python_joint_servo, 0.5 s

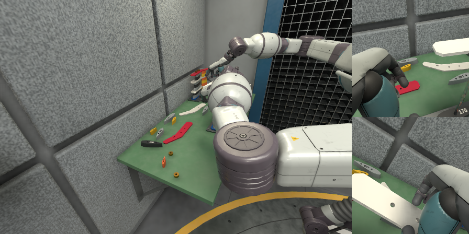R joints 135 87 -104 114 63 -71 52, 649 -552 1085, 1 -2 -100, 93 -38 1, 27, tips 25 25 135, 25 89 136, 8 56 78. L joints 106 10 -84 102 48 -65 91, 648 -327 1034, -11 -44 -89, -97 25 0, 36, tips 23 -19 141, 23 -97 142, 8 -54 93. Torso joints 455. Base. Camera 587 525 1422, 28 -83 -49, -96 -28 -8
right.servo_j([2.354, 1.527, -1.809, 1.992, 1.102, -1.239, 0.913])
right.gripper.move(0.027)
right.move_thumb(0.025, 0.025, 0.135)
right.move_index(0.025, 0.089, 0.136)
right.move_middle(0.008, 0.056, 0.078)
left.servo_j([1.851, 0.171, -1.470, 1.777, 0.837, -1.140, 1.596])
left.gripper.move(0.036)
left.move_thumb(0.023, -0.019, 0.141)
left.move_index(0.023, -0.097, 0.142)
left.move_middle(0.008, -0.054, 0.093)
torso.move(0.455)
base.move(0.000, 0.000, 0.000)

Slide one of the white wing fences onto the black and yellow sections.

right.servo_j([2.347, 1.571, -1.780, 2.072, 1.164, -1.222, 0.819])
right.gripper.move(0.011)
right.move_thumb(0.026, 0.049, 0.126)
right.move_index(0.029, 0.065, 0.125)
right.move_middle(0.009, 0.056, 0.078)
left.servo_j([1.852, 0.171, -1.471, 1.777, 0.836, -1.141, 1.597])
left.gripper.move(0.037)
